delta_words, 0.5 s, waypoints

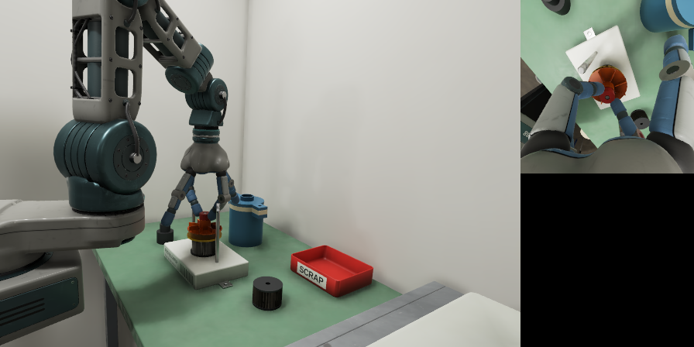R -116 241 766, 0 100 0, 82 0 -57, 22, tips 0 -20 157, 111 0 148, 0 21 157, -111 0 148. Base. Camera 375, 1 19 98, 100 -5 0

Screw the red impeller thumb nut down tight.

R right 0 ccw 56 open 15t500492500i511500492m500507500r488500490 B500500500
